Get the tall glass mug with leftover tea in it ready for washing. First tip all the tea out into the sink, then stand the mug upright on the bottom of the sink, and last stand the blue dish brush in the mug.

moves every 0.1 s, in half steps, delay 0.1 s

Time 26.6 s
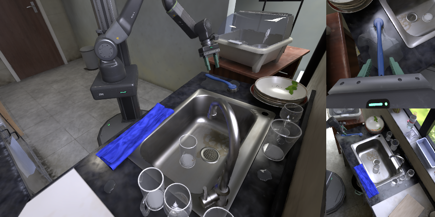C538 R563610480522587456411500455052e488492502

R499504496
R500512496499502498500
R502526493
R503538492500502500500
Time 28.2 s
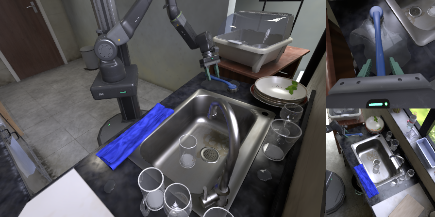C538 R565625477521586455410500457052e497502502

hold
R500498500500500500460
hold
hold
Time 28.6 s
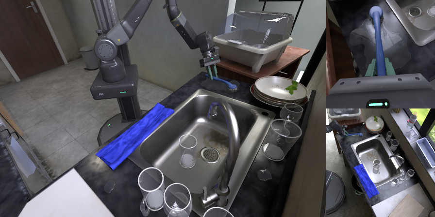C538 R565625477521587455410500457024e497502502

R497490499
R497478499
R499460498
R499446498
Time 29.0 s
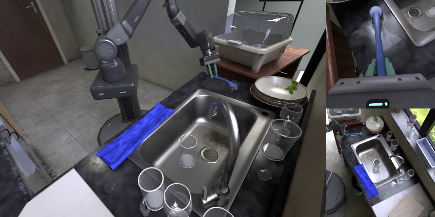C538 R565622477521587455410500457024e496500502

R497450499
R497462499
R500480500
hold
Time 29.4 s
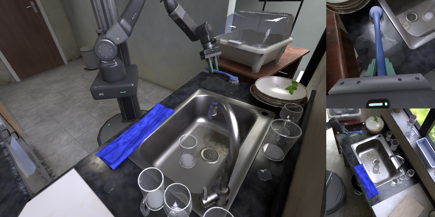C538 R565613477521587455410500457024e491495502

R499498498
hold
hold
R494494491505504496500
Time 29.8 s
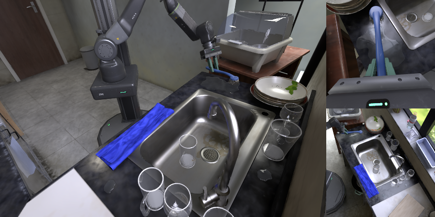C538 R565612477521587455410500457024e491495502

R490486480510510494500
R483476462522518489500
R478468449531524486500
R472460436535530484500
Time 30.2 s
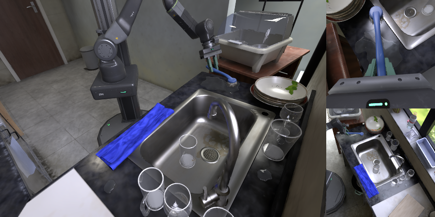C538 R563609472523590463406510467024e488491497

R470458430536532483500
R470456424536530483500
R468456418536530483500
R466454414536532483500
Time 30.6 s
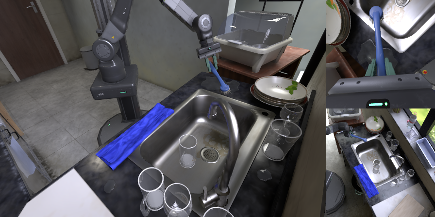C538 R556600457528594483404527494024e478481485

R465454411536532483500
R462456405536530483500
R458458400537530485500
R455458397537532485500
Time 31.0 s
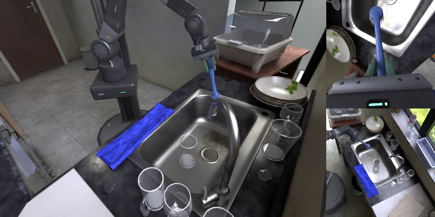C538 R549591437538592501410537525024e467475471

R452458394536532483500
R450462391536530483500
R447464388536530483500
R444466385536532483500
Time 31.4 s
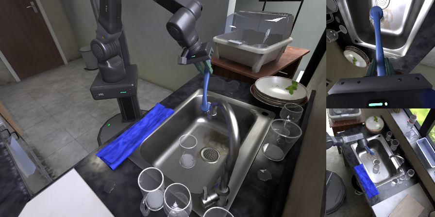C538 R538583414551584516424536555024e457474457

R441470384536532483500
R442478385536530483500
R444488391538532483500
R448504402538532483500
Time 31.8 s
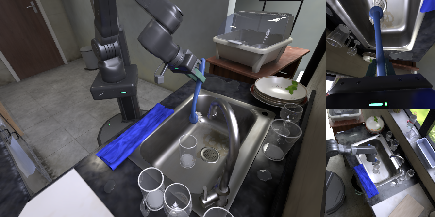C538 R526577389566571524444525579024e451477441

R455518413536532483500
R466528430535530484500
R474532446531526486500
R482528466522518489500
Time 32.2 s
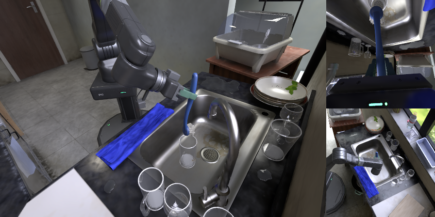C538 R517582371580555525466507594024e446485424

R489518483512512493500
R496508495
hold
hold
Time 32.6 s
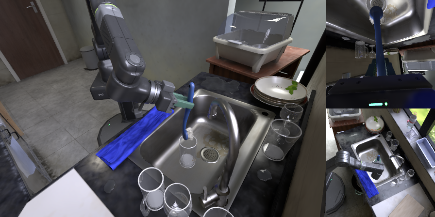C538 R516585367584550523473500596024e445489417

hold
hold
hold
R498498505
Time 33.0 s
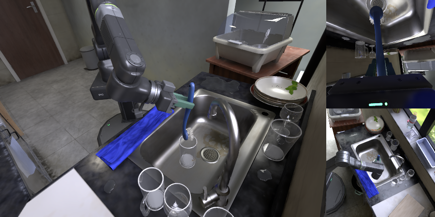C538 R516586367584550523473500596024e445490417

hold
hold
hold
R498506501
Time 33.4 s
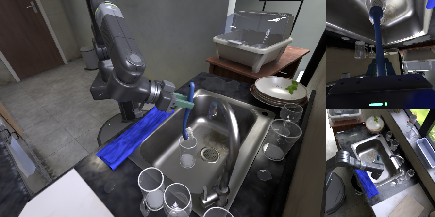C538 R516586368584550523473500596024e445489418

R499518503
R499536503
R498550501
R498564501
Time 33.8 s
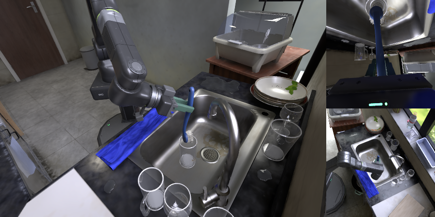C538 R516591368584550523473500596024e446491416

R498574501
R499582503
R499584503
R499574503
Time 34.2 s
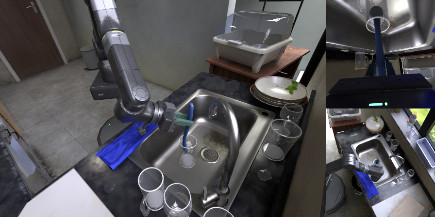C538 R516608368584550523473500596024e449500408

R498558501
R496538501
R496520501
hold
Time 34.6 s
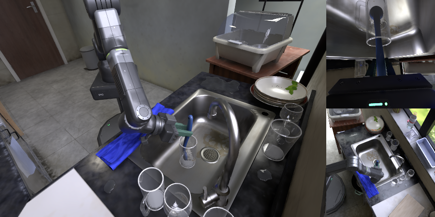C538 R516620368584550523473500596024e451509402

hold
hold
R499498503500500500540
hold
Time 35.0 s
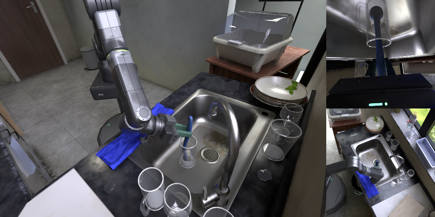C538 R516620368584550523473500596024e451510401

hold
hold
hold
hold
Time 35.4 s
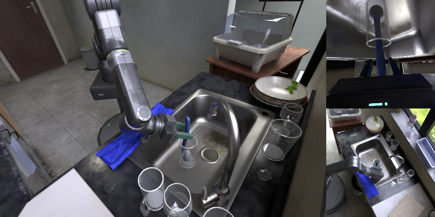C538 R516620368584550523473500596055e451510401

hold
hold
R496494500
R486488497
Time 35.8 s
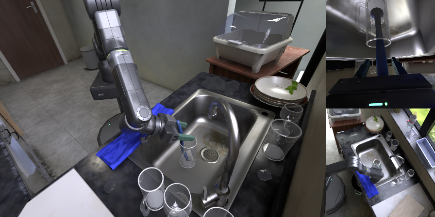C538 R516620368584550523473500596064e451510401

R472476494
R457464489
R445452485
R440442485
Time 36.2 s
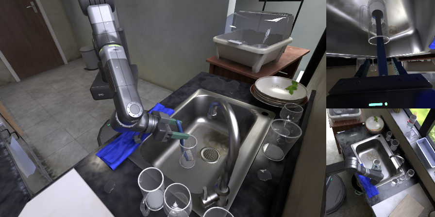C538 R509614366584550523473500596064e447507402

R438432484
R438424484
R443426486
R453434489
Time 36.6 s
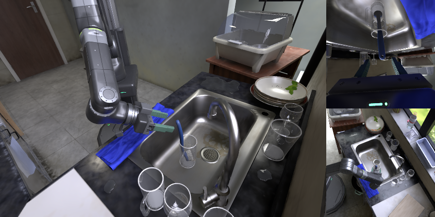C538 R495600362584550523474501596064e438498406

R465448492
R477466496
R488482498
R496492500
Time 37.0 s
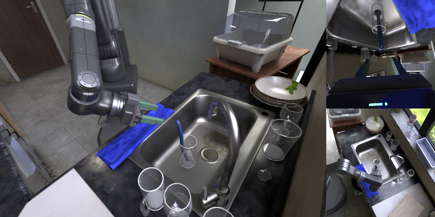C538 R489590360584550523473500596064e432492411

hold
hold
hold
hold
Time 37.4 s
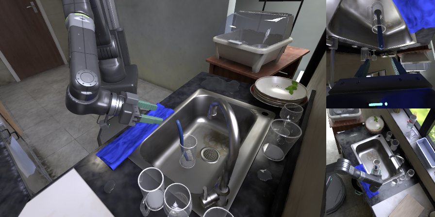C538 R488590360584550523473500596064e432491411

hold
hold
hold
hold
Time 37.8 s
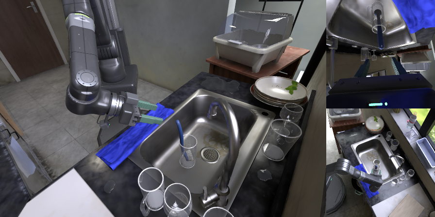C538 R488590360584550523473500596064e432491411

hold
hold
hold
hold
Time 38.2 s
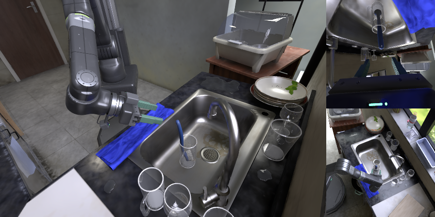C538 R489590360584550523473500596064e432491411

hold
hold
